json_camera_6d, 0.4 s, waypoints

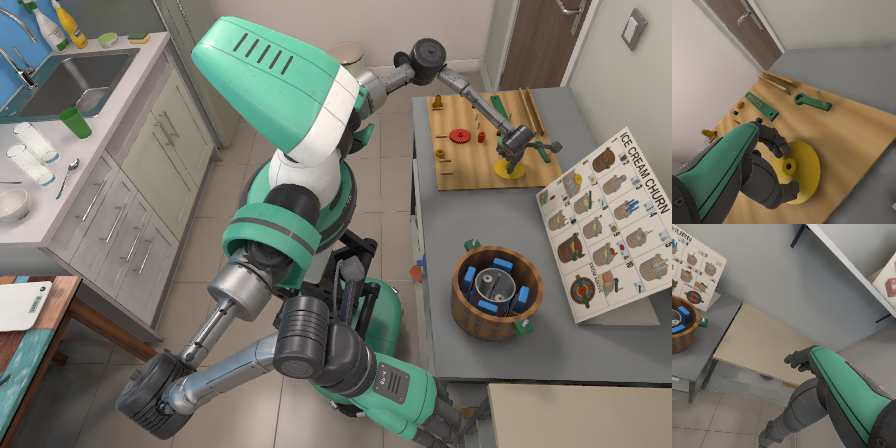R 93 237 529, 13 59 80, 94 19 -29, 96, tips 15 -12 123, 21 106 124, 4 106 125, -13 107 122, -28 104 102. L 564 -193 1266, 13 59 80, -33 79 -52, 42, tips 15 -18 124, 24 -75 125, 6 -75 125, -10 -40 66, -21 -39 60. Base. Camera 1004, -13 -59 -80
{"right": {"position": [0.093, 0.237, 0.529], "rotation": [0.325, -0.783, 0.531, 0.937, 0.192, -0.291], "gripper": 0.096, "thumb": [0.015, -0.012, 0.123], "index": [0.021, 0.106, 0.124], "middle": [0.004, 0.106, 0.125], "ring": [-0.013, 0.107, 0.122], "little": [-0.028, 0.104, 0.102]}, "left": {"position": [0.564, -0.193, 1.266], "rotation": [0.936, 0.195, -0.292, -0.327, 0.787, -0.523], "gripper": 0.042, "thumb": [0.015, -0.018, 0.124], "index": [0.024, -0.075, 0.125], "middle": [0.006, -0.075, 0.125], "ring": [-0.010, -0.040, 0.066], "little": [-0.021, -0.039, 0.060]}, "base": [0.000, 0.000, 0.000]}

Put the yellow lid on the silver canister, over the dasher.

{"right": {"position": [0.093, 0.237, 0.529], "rotation": [0.316, -0.784, 0.534, 0.940, 0.186, -0.285], "gripper": 0.096, "thumb": [0.015, -0.012, 0.123], "index": [0.021, 0.106, 0.124], "middle": [0.004, 0.106, 0.125], "ring": [-0.013, 0.107, 0.122], "little": [-0.028, 0.104, 0.102]}, "left": {"position": [0.564, -0.190, 1.270], "rotation": [0.936, 0.195, -0.293, -0.327, 0.787, -0.523], "gripper": 0.039, "thumb": [0.015, -0.020, 0.124], "index": [0.024, -0.073, 0.125], "middle": [0.006, -0.073, 0.125], "ring": [-0.010, -0.040, 0.066], "little": [-0.021, -0.039, 0.059]}, "base": [0.000, 0.000, 0.000]}
